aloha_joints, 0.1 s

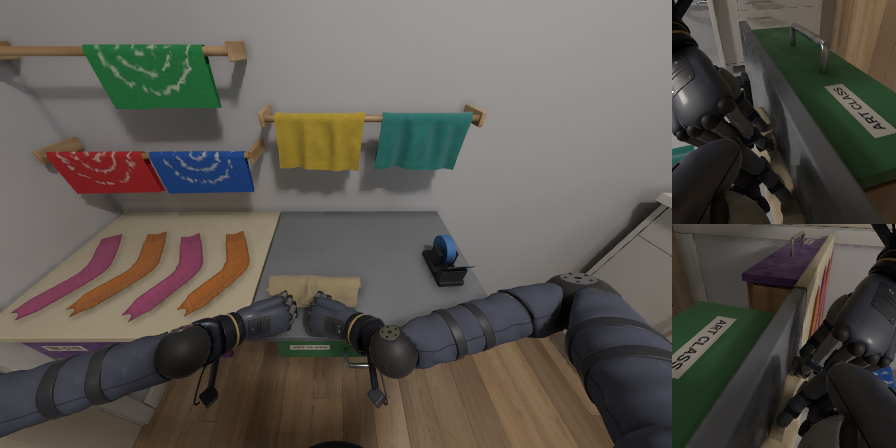R joints 70 34 -105 132 -4 -59 15, 432 21 818, 82 3 -57, -3 100 1, 12, tips 15 28 124, 15 66 126, 7 43 74, -10 40 66, -22 39 60. L joints 35 66 -68 139 9 -34 -15, 433 129 818, 82 -2 -57, 1 100 -1, 12, tips 15 -27 124, 15 -66 125, 7 -43 74, -10 -41 66, -22 -39 59. Torso joints 593. Base. Head 0 39. Camera 136 0 1315, 78 0 -63, 0 -100 0
[0.608, 1.160, -1.189, 2.426, 0.164, -0.587, -0.254, 0.12, 0.015, -0.027, 0.124, 0.015, -0.066, 0.125, 0.007, -0.043, 0.074, -0.010, -0.041, 0.066, -0.022, -0.039, 0.059, 1.217, 0.588, -1.835, 2.312, -0.062, -1.027, 0.267, 0.13, 0.015, 0.028, 0.124, 0.015, 0.066, 0.126, 0.007, 0.043, 0.074, -0.010, 0.040, 0.066, -0.022, 0.039, 0.060, 0.593, 0.000, 0.000, 0.000, -0.001, 0.681]

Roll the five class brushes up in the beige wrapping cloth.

[0.605, 1.162, -1.188, 2.429, 0.160, -0.588, -0.252, 0.12, 0.015, -0.027, 0.125, 0.015, -0.066, 0.125, 0.007, -0.043, 0.073, -0.010, -0.041, 0.065, -0.021, -0.039, 0.059, 1.216, 0.588, -1.836, 2.314, -0.063, -1.030, 0.267, 0.13, 0.015, 0.028, 0.124, 0.015, 0.066, 0.126, 0.007, 0.043, 0.074, -0.010, 0.040, 0.066, -0.021, 0.039, 0.059, 0.593, 0.000, 0.000, 0.000, -0.002, 0.681]
